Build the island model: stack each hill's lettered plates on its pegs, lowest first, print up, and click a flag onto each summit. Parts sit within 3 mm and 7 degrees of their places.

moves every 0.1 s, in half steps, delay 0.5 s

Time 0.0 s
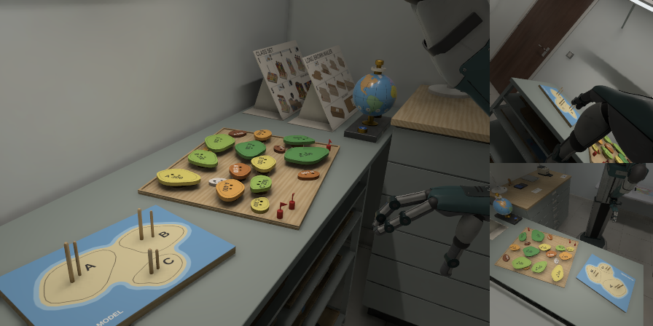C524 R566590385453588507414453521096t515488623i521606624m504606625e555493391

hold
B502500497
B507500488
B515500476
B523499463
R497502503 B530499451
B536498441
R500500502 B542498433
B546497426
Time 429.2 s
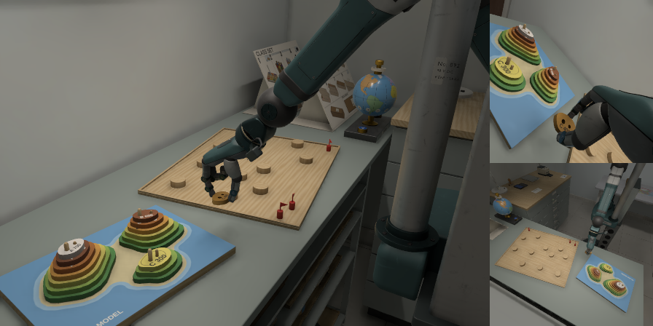C524 R490606453502600504410500543019t515523625i514568626m507546562e571490415

B430502475
B432502476
B435502478
B439501479
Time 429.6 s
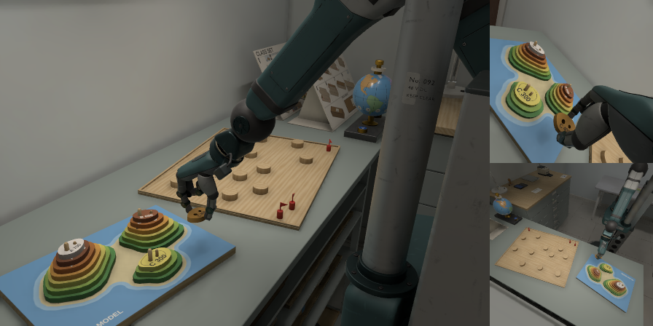C524 R479606435502600504414500550019t515523625i514568626m507546562e557490391

B442501481
B446501481
B451501482
B457501484
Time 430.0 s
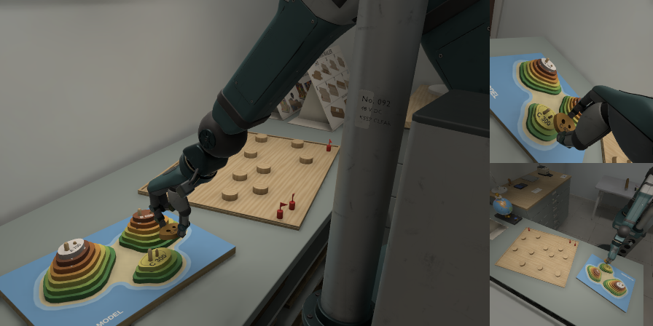C524 R468606420503600504417500556019t515523625i514568626m507546562e543490370

B462501486
B467501489
B471501491
B477501493
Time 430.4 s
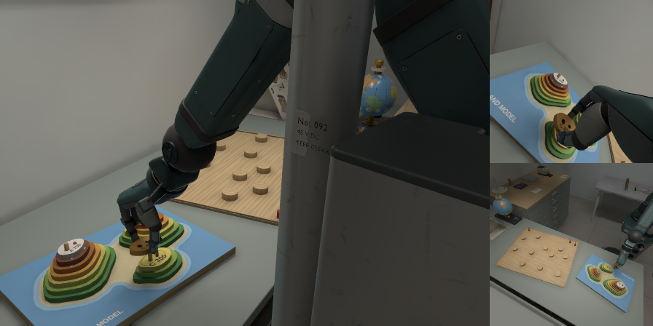C524 R458606408503600504421500561019t515523625i514568626m507546562e529490353

B483500495
B489500497
hold
hold
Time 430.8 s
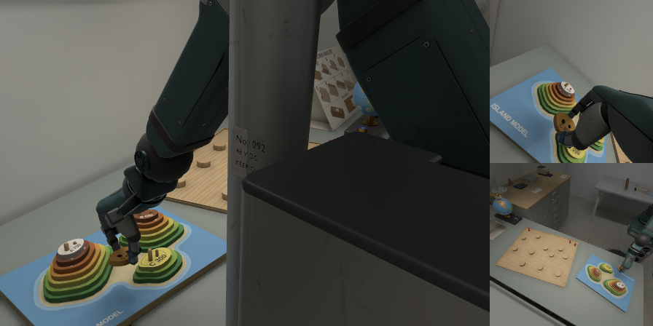C524 R452606401503600503423500564019t515523625i514568626m507546562e520490343

hold
hold
hold
hold
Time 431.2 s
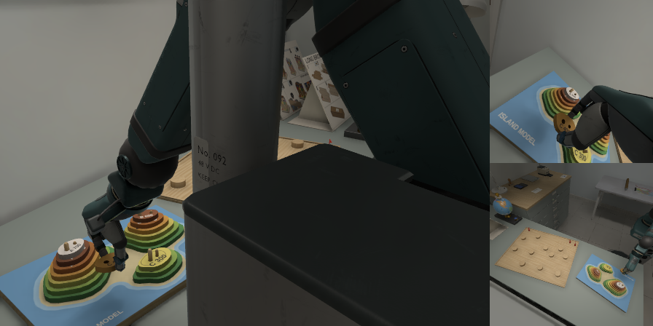C524 R448606397503600503424500565019t515523625i514568626m507546562e515490338

hold
hold
hold
R514500525502502500500
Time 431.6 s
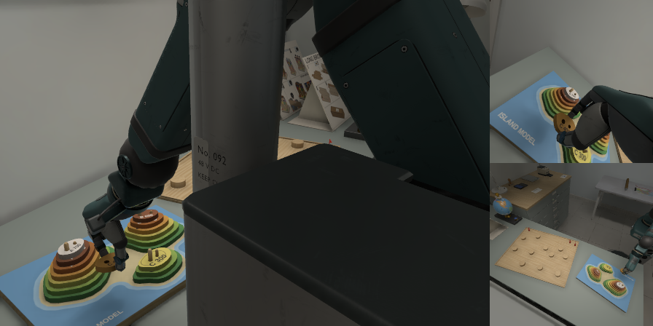C524 R448606398503600503424500565019t515523625i514568626m507546562e515490338

R527500553505504497500
R539500579507504494500
R544500591509504494500
R541500581507504494500t500515497i502486497
R533500562505504495500t501517496i503484496
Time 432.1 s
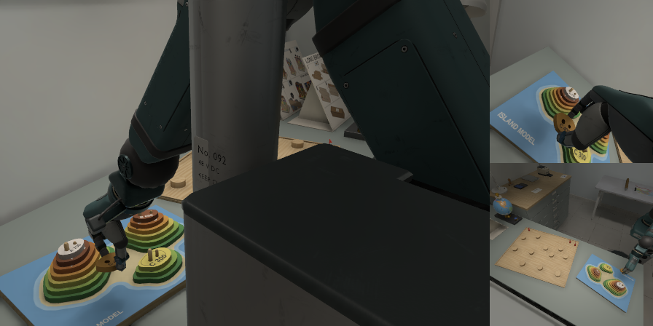C524 R449606398503600503424500565019t515523625i514568626m507546562e515490338

R521498536503502497500t501519495i503482495
Rt501516496i502484496
Rt501511497i501488497
hold
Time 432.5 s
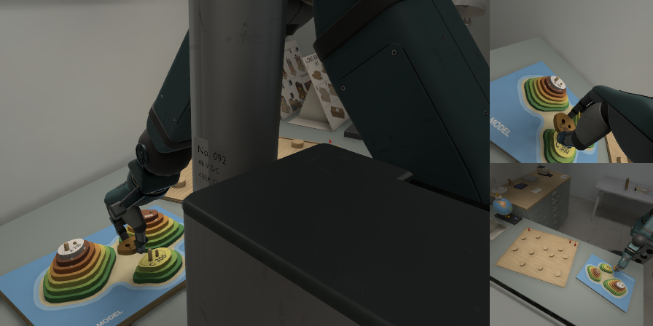C524 R455606412506600508426500567019t515523625i514568626m507546562e517492343

hold
hold
hold
R502500501
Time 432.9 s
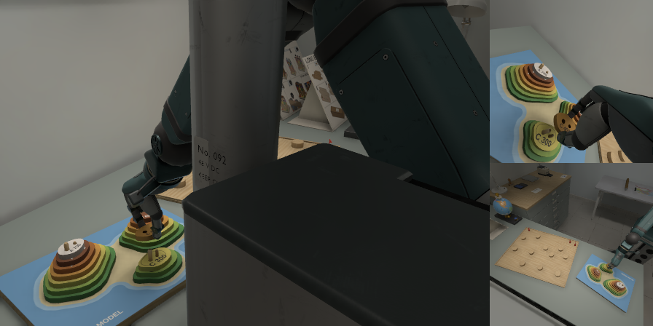C524 R459606421509599510427500568019t515523624i515568626m507546562e518494347

hold
hold
hold
hold
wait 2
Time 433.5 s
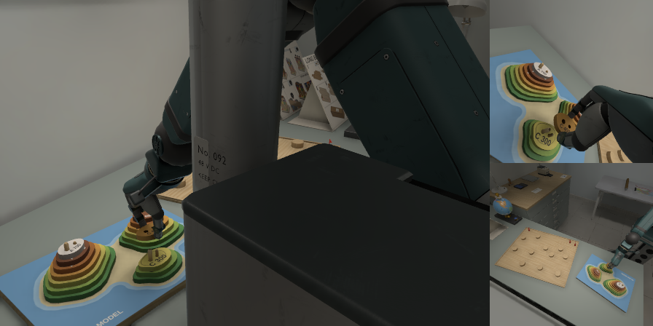C524 R460606421509599510427500568019t515523624i514568626m507546562e518494347

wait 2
R506510488502498500500
R510520479504496499500
R509524484
R504522493
R502522500500500498500
R500518500
R500510500
R500504498500500500500
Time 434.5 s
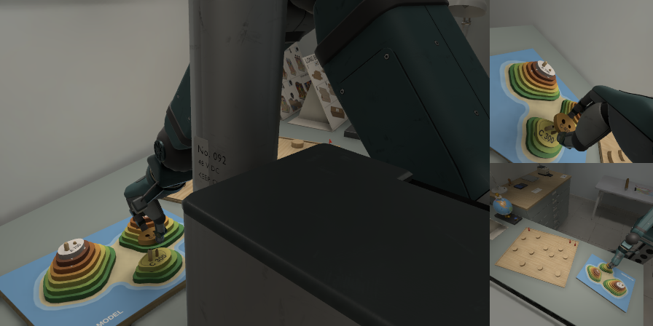C524 R461608419509599511426499567019t515523624i514568626m507546562e518494347

hold
hold
hold
R500508500
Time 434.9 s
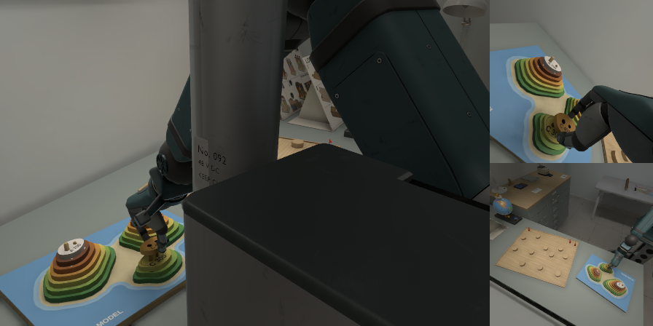C524 R461613418509599511426499567019t515523624i514568626m507546562e517495348

R502516500
R500522500
R500520500
R500512500
hold
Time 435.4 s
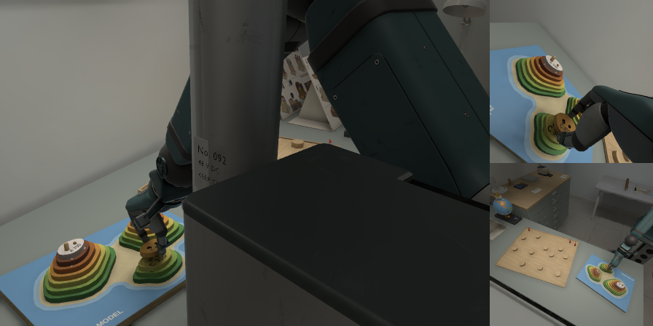C524 R461613418509599511425499567019t515523624i514568626m507546562e516496348

hold
Rt501509498i501491498
Rt500503500i500497500
Rt500499500i500501500
